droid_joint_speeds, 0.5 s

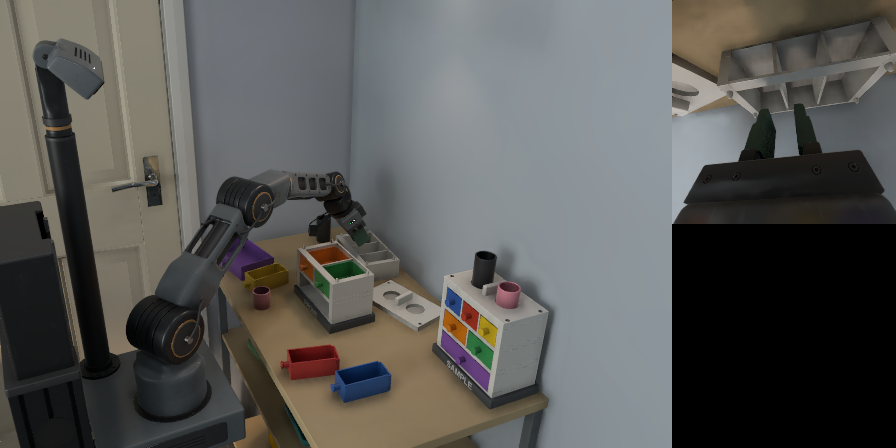R joints -29 47 61 -24 49 48, 666 276 108, 51 -6 -86, 12 99 0, 26. Torso joints 371. Base. Camera -142 -1053 870, 44 79 -42, 88 -47 2

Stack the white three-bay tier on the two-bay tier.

[0.04, 0.21, -0.24, 0.03, 0.01, -0.07, 0.72, 0.000, 0.000, 0.000, 0.000]
